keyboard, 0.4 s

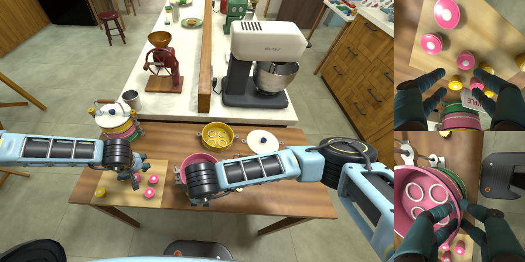R 12 576 178, 1 98 19, -4 19 -98, 0, tips 19 -5 130, 19 6 130, -19 6 130, -19 -6 130. L -236 597 272, -12 96 25, -89 0 -45, 44, tips 19 30 131, 19 -30 131, -19 -29 131, -19 30 131. Base. Head 4 53. Camera 683, 0 80 60, 100 0 0

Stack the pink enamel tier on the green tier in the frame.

R> f13 thumb -1 -28 18 index 0 39 32 middle 0 39 31 ring 1 -40 33
